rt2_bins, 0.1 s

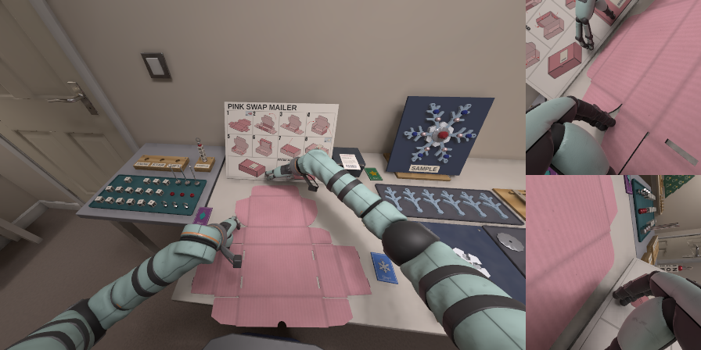R 674 -1 30, 54 5 -84, -9 100 0, 81, tips 13 -11 103, 18 88 105, 3 90 106. L 409 136 12, -1 0 -100, -99 11 1, 80, tips 13 6 103, 17 -83 105, 3 -90 105. Base. Camera 179 9 534, 70 8 -71, 10 -99 -2

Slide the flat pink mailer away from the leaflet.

0 128 128 128 128 128 128 0 128 128 128 128 128 128 128 128 128 128 128 128 128 128 128 49 128 128 128 128 128 128 128 128 128 128 128 128
